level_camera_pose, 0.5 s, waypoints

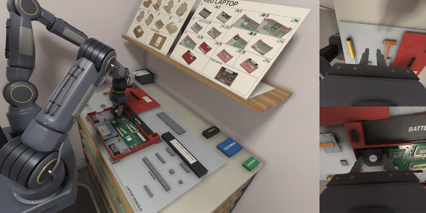R -182 576 795, -12 99 2, 58 9 -81, 57. L -345 517 976, 0 100 0, 81 0 59, 22. Base. Camera 620, 5 55 83, 100 -10 0
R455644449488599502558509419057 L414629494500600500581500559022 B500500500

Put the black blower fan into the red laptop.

R455645449493600496558501419051
